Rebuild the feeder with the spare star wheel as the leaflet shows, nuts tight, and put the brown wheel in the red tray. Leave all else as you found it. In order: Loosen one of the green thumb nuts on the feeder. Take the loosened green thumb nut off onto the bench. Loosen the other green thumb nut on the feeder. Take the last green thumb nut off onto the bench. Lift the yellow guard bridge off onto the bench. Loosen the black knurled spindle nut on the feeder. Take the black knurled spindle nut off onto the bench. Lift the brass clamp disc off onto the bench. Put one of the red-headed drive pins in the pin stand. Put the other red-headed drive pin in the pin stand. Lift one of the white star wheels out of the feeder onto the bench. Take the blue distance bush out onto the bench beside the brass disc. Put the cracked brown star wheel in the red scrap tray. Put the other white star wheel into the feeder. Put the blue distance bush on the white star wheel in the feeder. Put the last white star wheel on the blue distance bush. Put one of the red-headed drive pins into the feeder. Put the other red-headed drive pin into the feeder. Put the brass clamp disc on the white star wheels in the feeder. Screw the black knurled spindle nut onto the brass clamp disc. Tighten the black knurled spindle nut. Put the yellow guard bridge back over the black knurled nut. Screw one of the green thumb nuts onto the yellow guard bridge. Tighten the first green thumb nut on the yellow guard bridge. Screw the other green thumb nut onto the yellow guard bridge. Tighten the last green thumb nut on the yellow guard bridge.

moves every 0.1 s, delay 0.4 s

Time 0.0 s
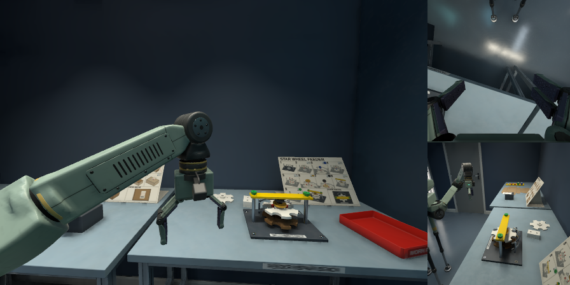C503 R491558334500600500404500472120e433540280 E483503

hold
E498510
E493535
E486568
E479599
E475616
E475616
E480597
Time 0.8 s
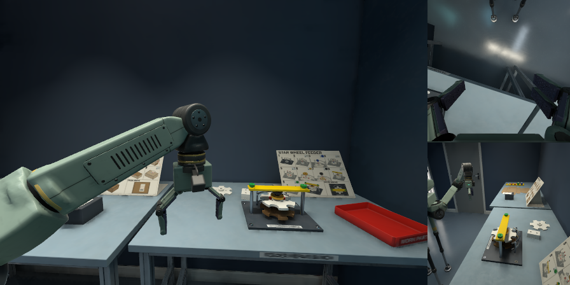C508 R489556334500600500405500470120e433539278 E482508

E487563
hold
hold
hold
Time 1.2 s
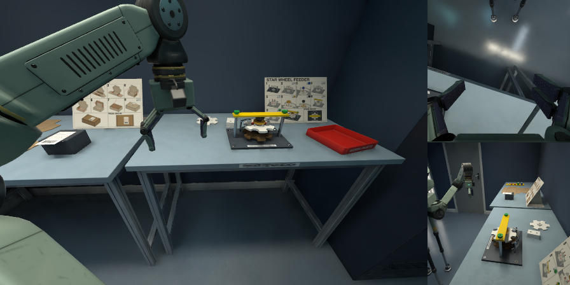C534 R479547333500600500408500461120e428529272 E477534

hold
hold
hold
hold
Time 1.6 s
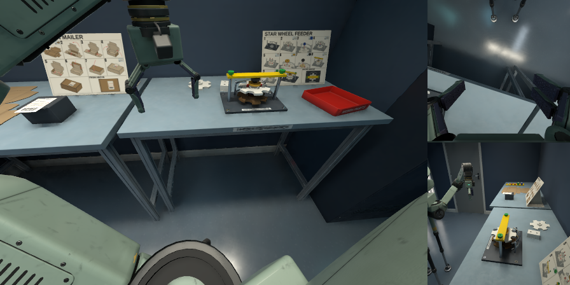C543 R476544333500600500409500458120e427526271 E475543

R500496500e500496500
R500489500e500489500
R500481500e500482500
R500476500e501478501
R500473500e502476501
R500476500e501477500
R500479500e500479500
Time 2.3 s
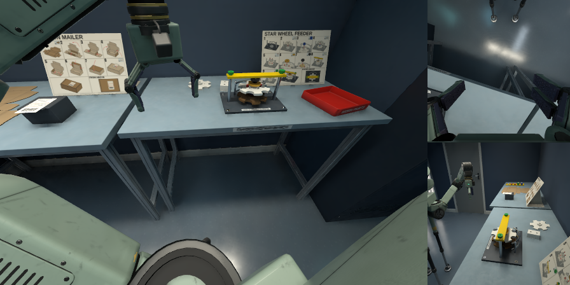C544 R476543333500600500409500458120e427526271 E475543

R500479500e500479500
R500480500e500480500
R500480500e500479500
R500481500e499480500
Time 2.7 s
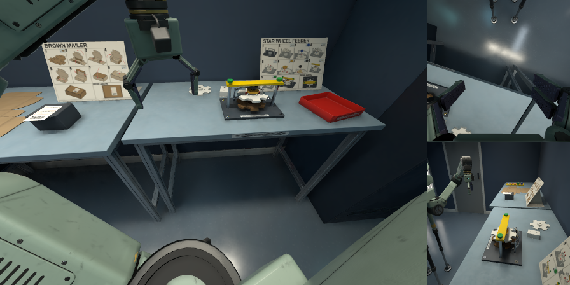C544 R476542333500600500409500458120e427525271 E475543

R500486500e497482499
hold
hold
hold
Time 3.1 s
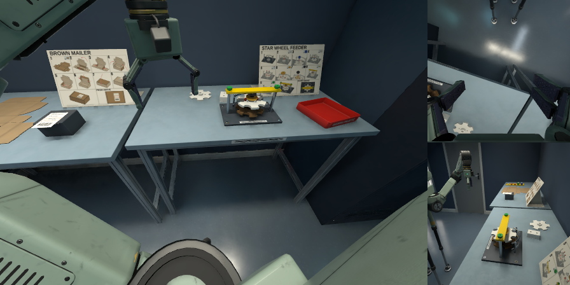C544 R476542333500600500409500458120e427525271 E475543

hold
hold
hold
B502497500
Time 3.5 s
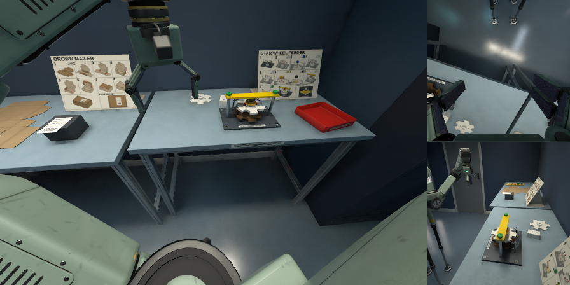C544 R476544333500600500409500458120e426526271 E475543

B506492500
B510486500
B514481500
B517476500
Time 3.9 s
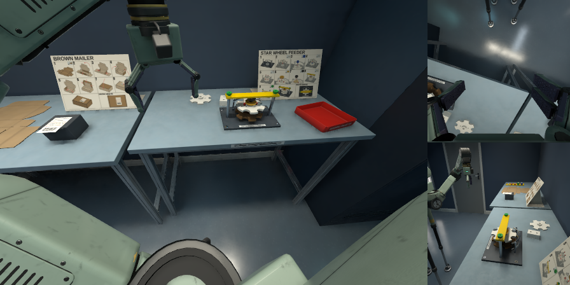C544 R476544333500600500409500458120e427526271 E475543

B521472501
B524468501
B526465500
B528461500
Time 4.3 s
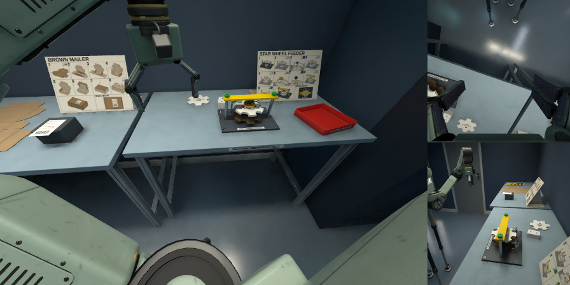C544 R476544333500600500409500458120e426526270 E475543

B529459501
B531458501
B532456500
B532456500
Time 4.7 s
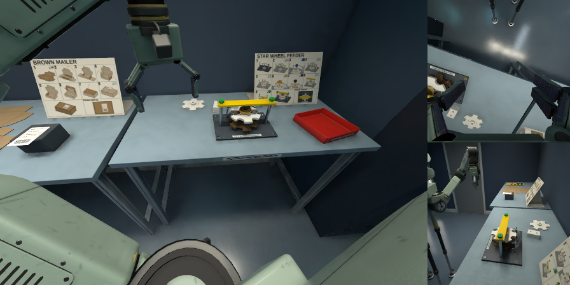C544 R476544333500600500409500458120e425526269 E475543

B531456501
B531458501
B530459501
B528462500
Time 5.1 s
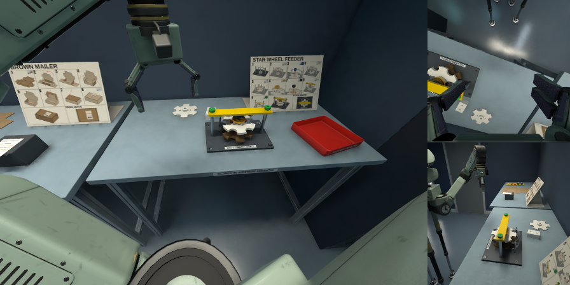C544 R476544333500600500409500458120e425526268 E475543

B525465500
B523468500
B520473500
B517477500
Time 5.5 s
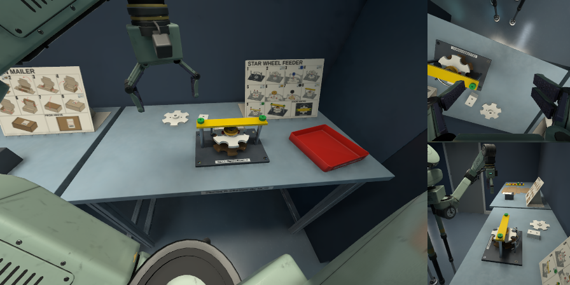C544 R475544333500600500409500458120e425526268 E475543

B513482501
B509487501
B505493500
hold
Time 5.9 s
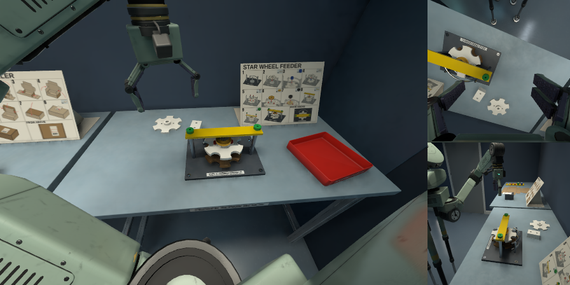C544 R476544333500600500409500458120e426526269 E475543

hold
R500508502500510500460
R501517506500521500460e493515512
R501523509500533500460e492519515
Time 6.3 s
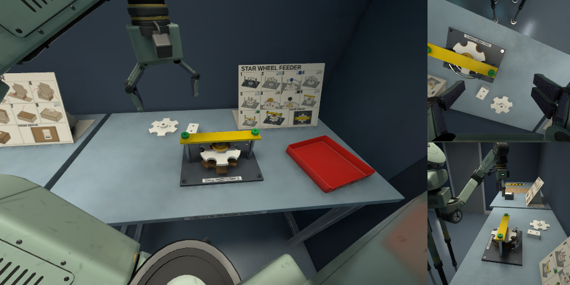C544 R475544333500600500409500458120e426526271 E475543

R501525510500542500460e492522517
R502526510500546500460e492524518
R502526510500545500460e493524517
R501522508500534500460e494520513
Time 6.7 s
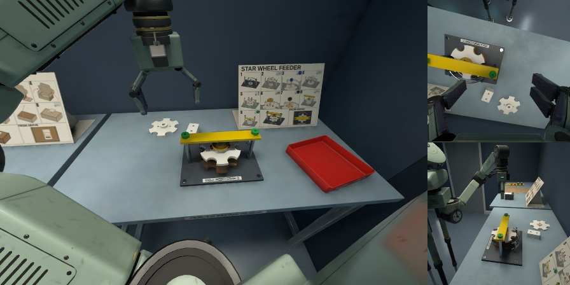C544 R476548335500600500403500477113e425529273 E475543

R501516506500519500460
R501509503500508500463
R500503501
R500500500501500500500
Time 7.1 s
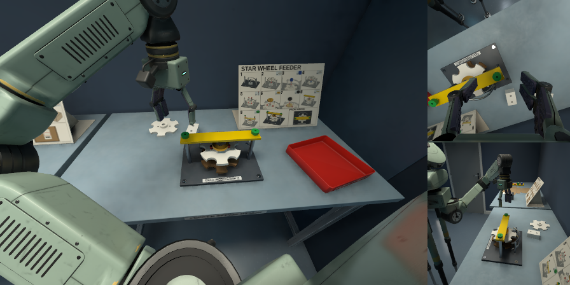C544 R476559339500600500408500540079e422539280 E475543

hold
R500500500500500500500
hold
hold
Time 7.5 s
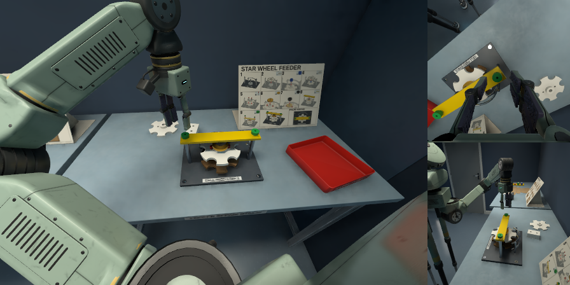C544 R477562340500600500413500550042e421543283 E475543

R502510502
R505520504500501500500
R506527505
R505526504500501500500
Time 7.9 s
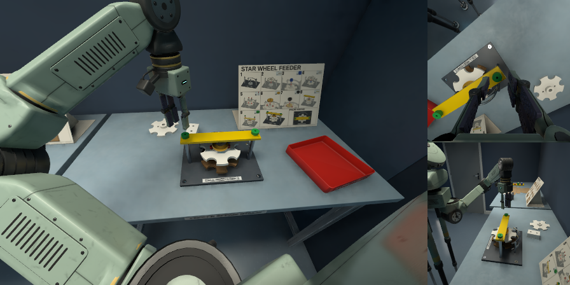C544 R477562340500600500414500550037e421543283 E475543

R503520502500501500500
R501513501
R500506500
hold
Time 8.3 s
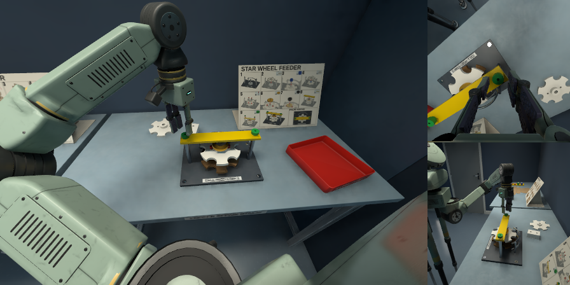C544 R478571342500600500414500551037e420547285 E475543

hold
hold
R500500500500500500463
hold
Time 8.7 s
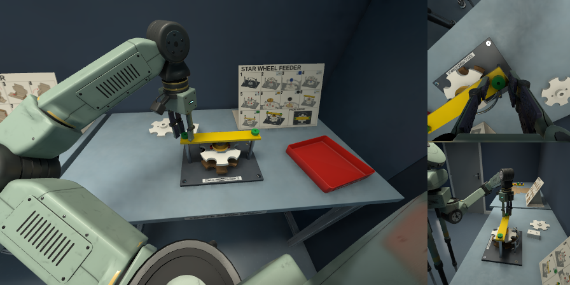C544 R479576342500600500414500552037e419550285 E475543

hold
hold
hold
hold
hold
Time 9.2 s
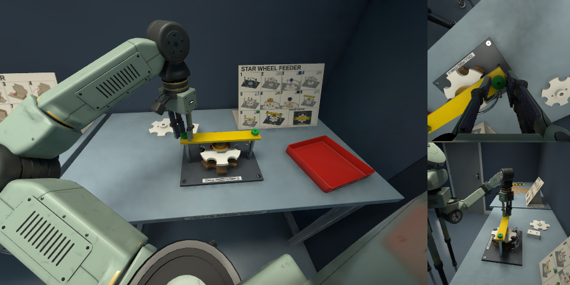C544 R479576342500600500414500552028e418550285 E475543

hold
R499500500500488500500
R499500500500466500500e502481487
R499500500500450500500
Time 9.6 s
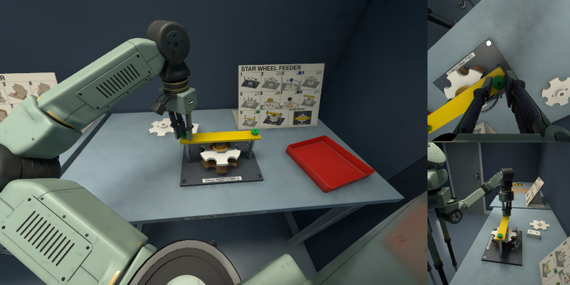C544 R479576342500600500414500552025e418550285 E475543

R499500500500445501500
R499500500500444501500
R499500500500443501500e505483489
R499500500500443501500e502495497
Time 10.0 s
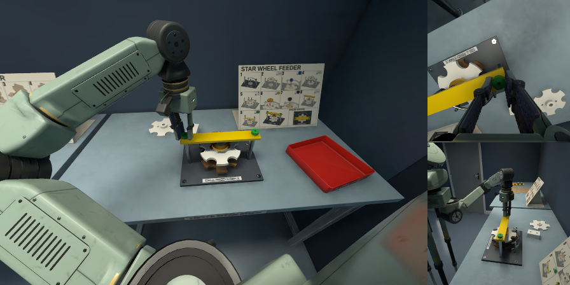C544 R479576342500600500403500523024e419547283 E475543

R499500500500443501500e500500500
R499500500500445500500e501498500
R499500500500444500500e500500500
R499500500500444500500e500502502
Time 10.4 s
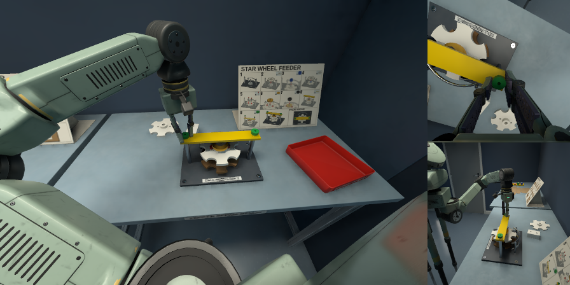C544 R479576342500600500417500444024e421538277 E475543

R499500500500444500500e502497499
R499499500500445500500e502496498
R499499500500443500500e500500501
R500499500500444500500e500501502
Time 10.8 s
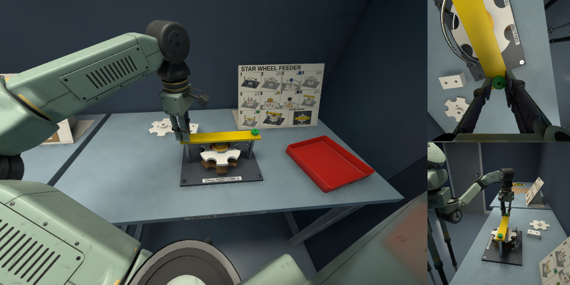C544 R479576342500600500483500401024e421538277 E475543

R500499500500445500500e501499500
R500499500500444500500e501500501
R500499500500445500500e499503502
R500499500500443500500e501497499
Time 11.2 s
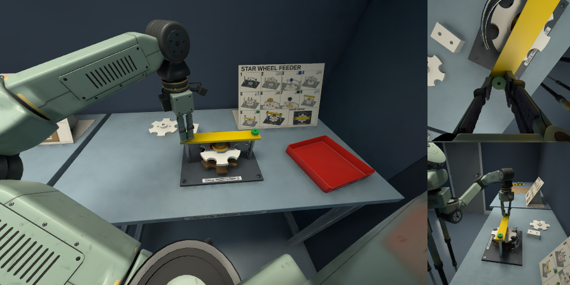C544 R479576342500600500560500420024e421537276 E475543

R500499500500444500500e501496498
R500499500500444500500e500500500
R500499500500444500500e500501501
R500499500500444500500e500500500
